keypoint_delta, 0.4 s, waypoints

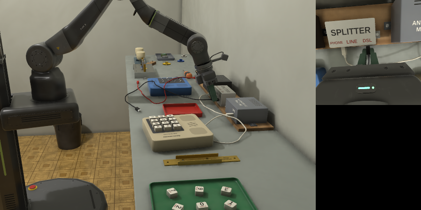R 225 397 1233, 34 94 2, 12 -2 -99, 11. Base. Camera 1242, 0 33 94, 100 0 0

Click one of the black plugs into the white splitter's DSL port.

R509500501506499490504499512 B500500500
